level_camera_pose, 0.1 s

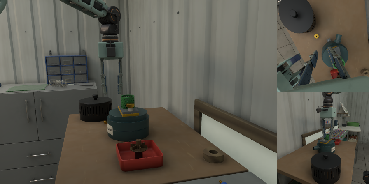R -108 159 918, 0 100 0, 99 0 15, 43. Camera 326, 0 19 98, 100 2 0
R473540480500600500599500515043

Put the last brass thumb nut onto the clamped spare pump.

R468547487500600500599500517043
